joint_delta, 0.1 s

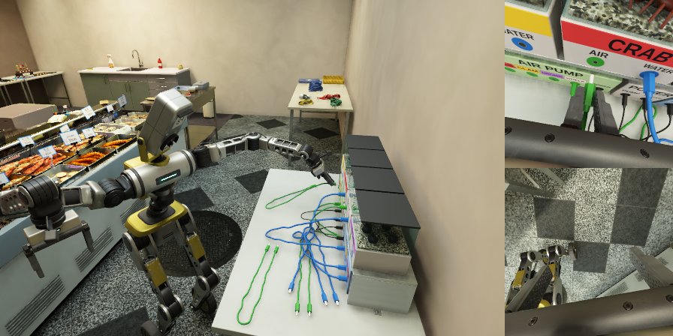R joints 165 70 -138 88 -69 115 -168, 350 -460 362, 0 0 -100, 0 -100 0, 110. L joints 103 78 -106 67 -103 49 26, 530 654 182, 58 33 -74, 50 -86 0, 14. Torso joints 380. Base. Camera 1105 -544 911, -61 65 -45, 74 68 -2

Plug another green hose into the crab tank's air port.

R501504499505498499502500 L510479469469524480489486 T503 B500500500
